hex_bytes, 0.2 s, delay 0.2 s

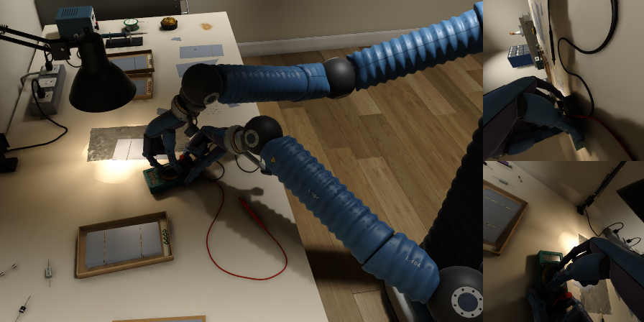R -176 727 768, 4 99 -12, -98 6 17, 18, tips 15 16 144, 16 62 141, 6 35 74, -9 33 64. L -136 744 782, -76 61 -22, 27 -1 -96, 47, tips 12 3 143, 15 -81 142, 7 -37 66, -9 -36 57. Camera 1515, 0 68 73, 100 0 0

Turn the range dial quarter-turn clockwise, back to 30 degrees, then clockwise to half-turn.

8027FA7DC7F08218C2F8C7FC7DC7F77F98117FC800800800800800800800801800800800800B87800800800800800800800800800800800800
